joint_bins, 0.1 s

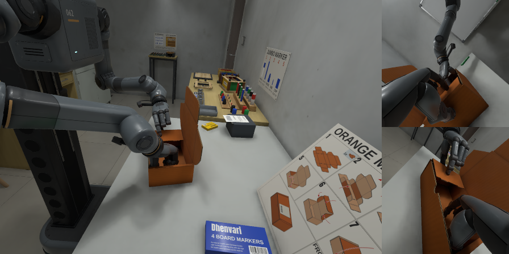R joints 11 74 -46 118 71 -31 -29, 449 -241 820, 10 -4 -99, 44 90 1, 26, tips 17 17 124, 26 75 125, 6 44 75, -13 40 67. L joints -7 12 -35 117 53 -47 -59, 418 -87 878, 30 -49 -82, -13 83 -55, 27, tips 17 -16 124, 26 -76 125, 6 -44 75, -13 -40 66. Torso joints 716. Base. Camera 519 -720 1249, 1 88 -47, 100 3 8

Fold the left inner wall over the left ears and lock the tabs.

128 128 128 128 128 128 128 83 128 128 128 128 128 128 128 128 128 128 128 128 128 128 128 128 127 127 130 20 128 128 128 128 128 128 128 128 128 128 128 127 128 128 128 128
